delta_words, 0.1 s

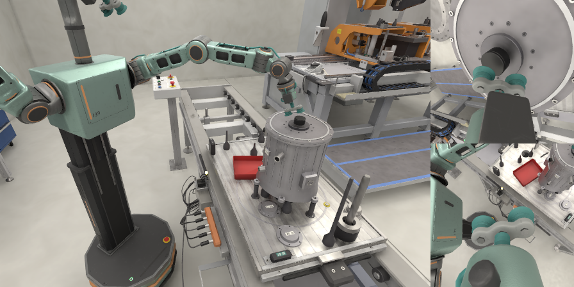R -269 21 731, 34 75 57, 91 -11 -40, 40. L 319 390 888, 38 91 -15, -85 41 33, 40. Camera 830, 0 51 86, 100 1 0

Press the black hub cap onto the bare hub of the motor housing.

R right 0 L right 4 down 14 near 3 cw 1
